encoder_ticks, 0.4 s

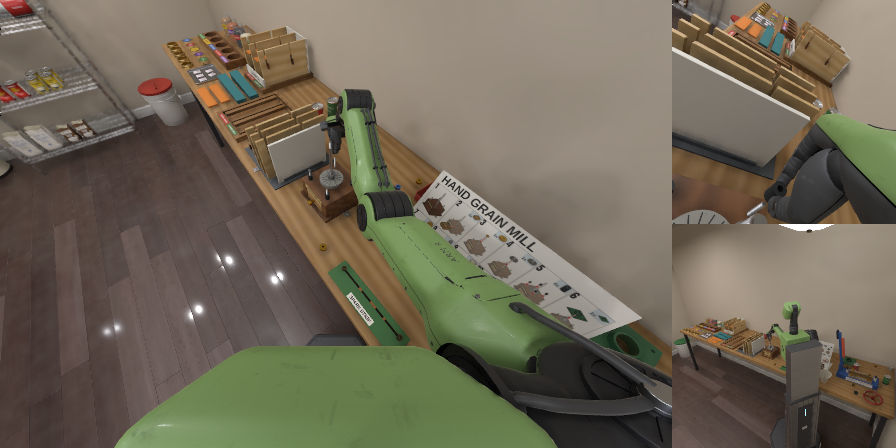R joints 56 -13 51 -71 -12, 730 4 169, 0 0 -100, 94 35 0, 4, tips 16 33 124, 16 59 125, 7 44 67, -10 42 59. Torso joints 783. Base. Head 0 58. Camera 119 0 664, 53 0 -85, 0 -100 0
2689,1899,2624,1239,1914,4,16,33,124,16,59,125,7,44,67,-10,42,59,783,0,0,2048,2048,2707

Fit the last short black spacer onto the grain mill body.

2681,1900,2622,1248,1912,0,16,38,123,17,54,124,7,44,67,-10,42,59,783,0,0,2048,2048,2707
